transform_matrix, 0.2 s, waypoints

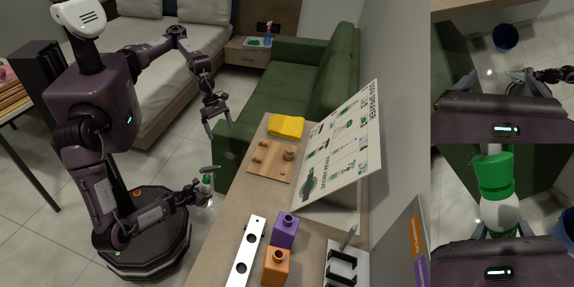R 370 19 498, 47 63 -61, 78 -63 -5, 59. L 453 108 820, 29 -38 -88, -69 -72 8, 110. Base. Camera 486 -742 1522, -5 74 -67, 100 4 -4
right matrix: 0.416 0.776 0.475 0.370 0.454 -0.629 0.631 0.019 0.788 -0.047 -0.614 0.498; gripper: 0.059
left matrix: 0.656 -0.695 0.294 0.453 -0.586 -0.715 -0.381 0.108 0.475 0.078 -0.877 0.820; gripper: 0.110
base: 0.000 0.000 0.000

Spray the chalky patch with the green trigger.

right matrix: 0.440 0.682 0.584 0.377 0.381 -0.731 0.566 -0.006 0.813 -0.026 -0.582 0.528; gripper: 0.049
left matrix: 0.660 -0.700 0.272 0.479 -0.626 -0.713 -0.316 0.094 0.415 0.038 -0.909 0.868
